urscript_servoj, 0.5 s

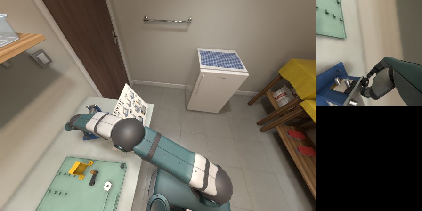R joints -80 57 64 11 -47, 211 765 159, 49 24 -84, -43 90 0, 18, tips 15 24 124, 15 70 125, 7 44 74. Torso joints 660. Base. Camera 12 189 803, 59 13 -80, 21 -98 0
servoj([-1.3941, 1.0031, 1.1132, 0.1884, -0.8233])
rq_move(207)
set_thumb([0.015, 0.024, 0.124])
set_index([0.015, 0.070, 0.125])
set_middle([0.007, 0.044, 0.074])
set_torso([0.660])
set_base([0.000, 0.000, 0.0000])

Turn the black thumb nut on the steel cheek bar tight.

servoj([-1.3935, 1.0012, 1.1174, 0.1865, -0.8222])
rq_move(255)
set_thumb([0.016, 0.045, 0.119])
set_index([0.017, 0.048, 0.120])
set_middle([0.007, 0.044, 0.072])
set_base([0.000, 0.000, 0.0003])
